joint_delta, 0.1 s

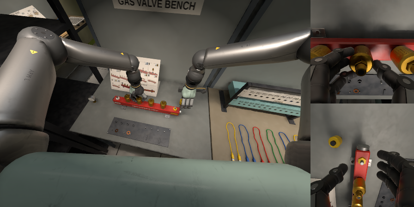R joints 107 28 -127 103 -58 9 -19, 517 -167 178, -1 1 -100, -100 -2 1, 56, tips 0 -37 145, 23 36 147, 0 36 147, -23 36 147. L joints 98 20 -127 87 -56 9 -126, 562 139 122, 0 0 -100, -24 -97 0, 42, tips 0 28 144, 23 -24 146, 0 -32 147, -23 -13 144. Torso joints 897. Base. Head 2 57. Camera 126 3 750, 54 2 -84, 4 -100 0

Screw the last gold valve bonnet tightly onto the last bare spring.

R500500500501500499501501t500499500i500500499m500500500r500500500 L516505505509488509501501t500500499i500498500m500498500r500496500 B500500500
